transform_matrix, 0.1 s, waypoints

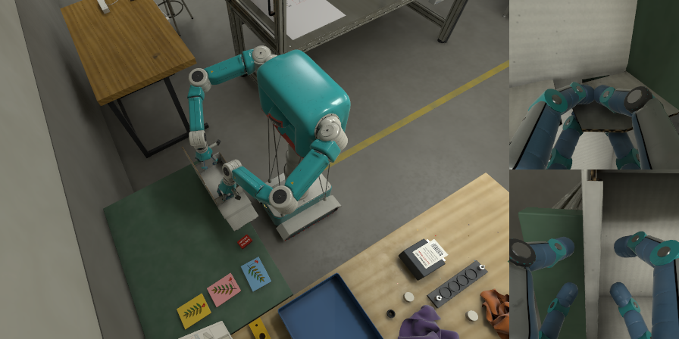R 489 -117 51, 0 -1 -100, 67 75 -1, 47, tips 0 -31 123, 31 0 123, 0 30 123, -30 0 123. L 503 104 41, 36 0 -93, 62 75 24, 5, tips 0 9 123, 8 0 124, 0 -9 123, -9 0 123. Base. Camera 593 815 1396, -18 -48 -86, -87 49 -9
right matrix: -0.745 0.667 -0.003 0.489 0.667 0.745 -0.009 -0.117 -0.004 -0.009 -1.000 0.051; gripper: 0.047; thumb: 0.000 -0.031 0.123; index: 0.031 0.000 0.123; middle: 0.000 0.030 0.123; ring: -0.030 0.000 0.123
left matrix: -0.699 0.616 0.363 0.503 0.662 0.750 0.001 0.104 -0.272 0.241 -0.932 0.041; gripper: 0.005; thumb: 0.000 0.009 0.123; index: 0.008 0.000 0.124; middle: 0.000 -0.009 0.123; ring: -0.009 0.000 0.123
base: 0.000 0.000 0.000

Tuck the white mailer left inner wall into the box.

right matrix: -0.745 0.667 -0.004 0.492 0.667 0.745 -0.009 -0.117 -0.003 -0.010 -1.000 0.086; gripper: 0.049; index: 0.032 0.000 0.122; ring: -0.031 0.000 0.123
left matrix: -0.704 0.614 0.356 0.503 0.659 0.752 0.004 0.104 -0.265 0.237 -0.935 0.040; gripper: 0.000; thumb: 0.000 0.006 0.122; index: 0.005 0.001 0.122; middle: 0.000 -0.007 0.122; ring: -0.006 0.001 0.121
